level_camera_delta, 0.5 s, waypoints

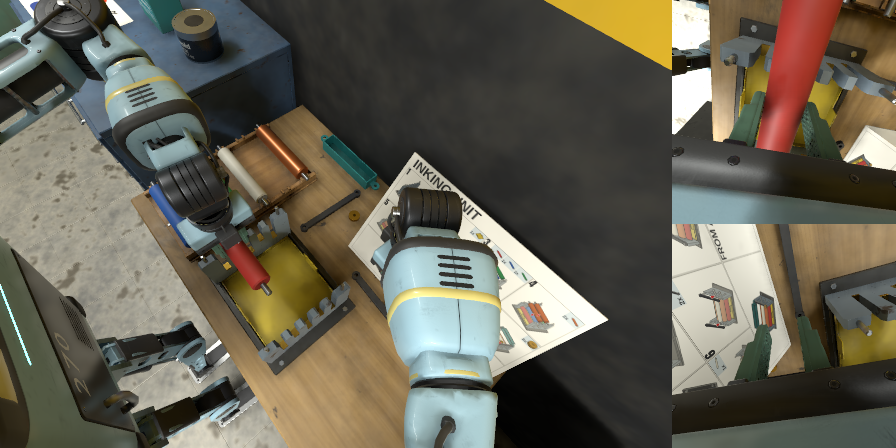R 135 565 192, 1 100 0, -79 0 -61, 29. L -179 574 238, 0 100 0, 77 0 64, 39. Base. Camera 744, 4 89 45, 100 -4 0

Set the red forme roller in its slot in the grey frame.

R500501500500500500500 L525485423499499500461
